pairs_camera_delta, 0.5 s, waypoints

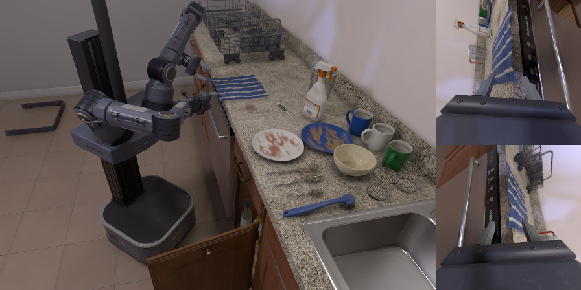R -26 -228 1490, 53 -26 81, 39 -76 -51, 60. L -64 -407 1686, 82 56 -12, -39 70 60, 60. Camera 1555, 0 -78 -62

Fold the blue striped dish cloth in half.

R: position x=-1 y=-1 z=+0 | L: position x=-16 y=+16 z=+7 rotation rx=-4.7 ry=-1.3 rz=-5.1
